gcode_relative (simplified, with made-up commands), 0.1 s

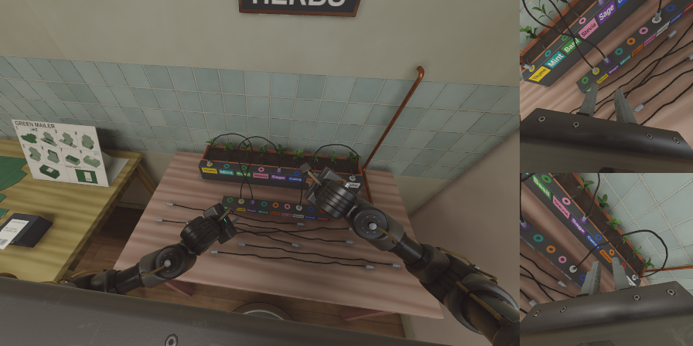R 554 -122 256, 76 7 -65, 60 -48 65, 21. L 441 145 152, 66 -19 -72, -66 -61 -44, 29. Base. Camera 126 9 802, 62 8 -78, 12 -99 0

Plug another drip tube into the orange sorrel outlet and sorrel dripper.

T1 G91 G1 X-18.1 Y-21.3 Z-7.5 A-4.2 B2.8 C1.1 S21.4
T2 G91 G1 X-10.6 Y6.1 Z-0.9 A3.8 B1.9 C-2.5 S29.5
